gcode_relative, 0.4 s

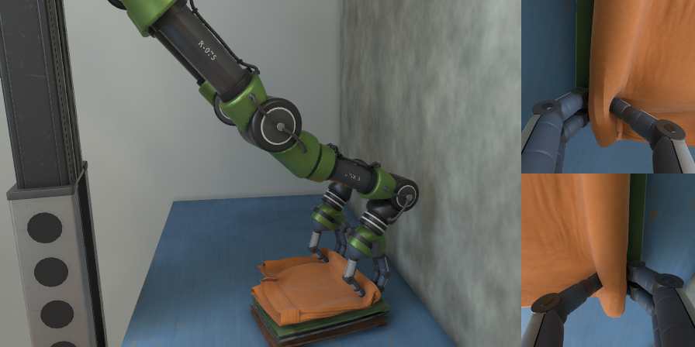R 536 -150 872, -1 0 -100, 99 14 -1, 4, tips 0 -9 142, 12 12 145, -12 13 145. L 517 37 870, 0 0 -100, -99 -14 0, 3, tips 0 8 141, 12 -12 145, -12 -11 145. Base. Camera 101 -1098 1408, 20 95 -24, 98 -22 -3

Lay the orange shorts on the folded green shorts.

T1 G91 G1 X4.1 Y0.0 Z1.8 A-0.1 B-1.4 C-0.1 S32.0
T1 M100 (thumb) 0.0 -33.7 12.0
T1 M100 (index) 0.0 27.4 8.0
T1 M100 (middle) 0.0 27.0 8.1
T2 G91 G1 X4.1 Y0.3 Z2.1 A0.0 B-1.1 C0.0 S33.0
T2 M100 (thumb) 0.0 34.0 12.0
T2 M100 (index) 0.0 -27.4 8.3
T2 M100 (middle) 0.0 -27.5 8.1
